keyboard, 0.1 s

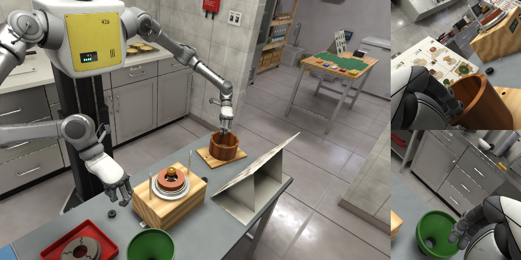R -176 601 508, 0 100 0, 84 0 -55, 37, tips 14 24 134, 26 77 135, 7 78 135, -11 44 71. L 231 765 1139, 1 92 -38, -3 38 92, 4, tips 17 -40 133, 27 -61 136, 7 -60 135, -11 -45 62. Base. Camera 865, 6 56 83, 100 -10 0

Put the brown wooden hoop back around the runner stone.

L> a2 r16 s8 x4 ring 0 -1 0
